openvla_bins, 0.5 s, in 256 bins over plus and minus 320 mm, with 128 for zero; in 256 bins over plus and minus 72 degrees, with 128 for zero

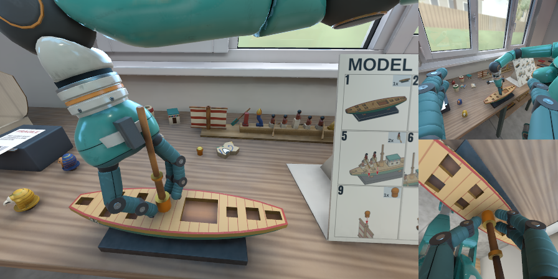R -74 88 245, 30 85 43, 64 -52 56, 22, tips 0 -20 146, 12 19 146, -12 19 146. L -391 -92 -119, 63 -32 70, 77 35 -53, 126, tips 0 75 145, 12 -74 147, -12 -74 147. Base. Head -20 33. Camera 290, 0 -84 -55

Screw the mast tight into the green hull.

129 128 127 128 39 70 45 128 128 128 128 128 128 128 128 128 128 128 128 128 128 128 255 128 128 128 128 128 128 128 128 128 128 128 128 128 128
